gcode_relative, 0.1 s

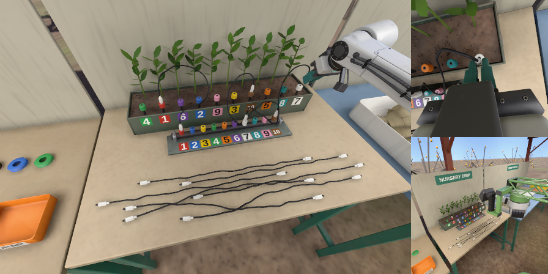R 1016 -329 174, 56 0 -83, -2 -100 -1, 11. Base. Head -12 50. Camera 518 179 536, 63 -13 -77, -21 -98 0

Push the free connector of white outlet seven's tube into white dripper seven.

G91 G1 X2.4 Y-0.3 Z-2.4 A0.0 B0.0 C0.0 S0.1
